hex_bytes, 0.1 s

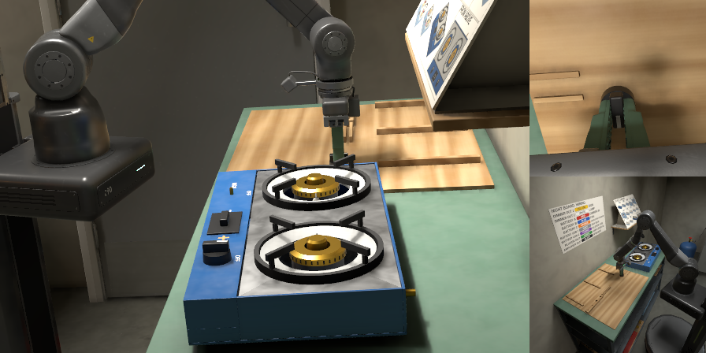R 98 552 1622, 0 100 0, 8 0 100, 12. Base. Camera 1416, -3 34 94, 100 8 0

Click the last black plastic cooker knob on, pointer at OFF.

8227CE723800800800FFF800800800
